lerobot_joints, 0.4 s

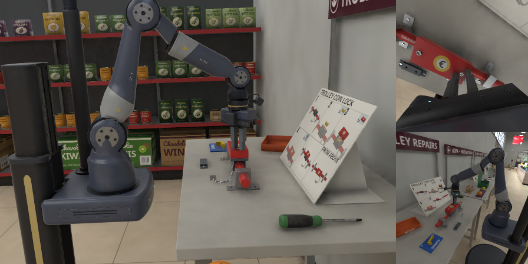R joints -7 25 94 0 60 142, 464 52 109, 0 0 -100, 71 -71 0, 19. Torso joints 466. Base. Camera 317 -1100 432, 1 97 -23, 100 -2 -4
{"j1.pos": -7.2, "j2.pos": 25.3, "j3.pos": 94.2, "j4.pos": 0.2, "j5.pos": 60.4, "j6.pos": 142.2, "grip.pos": 18, "t1.pos": 466.4, "forward.pos": 0.0, "left.pos": 0.0, "turn_left.pos": 0.0}

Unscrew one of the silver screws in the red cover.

{"j1.pos": -7.3, "j2.pos": 25.4, "j3.pos": 94.0, "j4.pos": 0.1, "j5.pos": 60.4, "j6.pos": 142.3, "grip.pos": 0, "t1.pos": 466.4, "forward.pos": -0.1, "left.pos": 0.1, "turn_left.pos": 0.0}
